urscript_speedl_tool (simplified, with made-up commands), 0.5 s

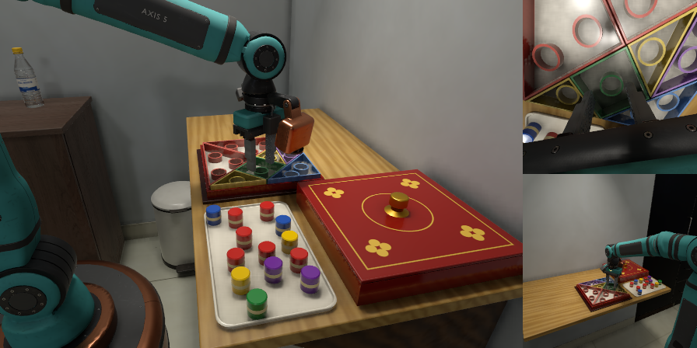R -2 316 663, 0 100 0, 74 0 68, 45. Camera 366, 0 46 89, 100 0 0

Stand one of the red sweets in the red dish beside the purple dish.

speedl(in_tool([-0.150, -0.115, -0.029, 0.00, 0.00, 0.00]), a=5)
rq_move(179)
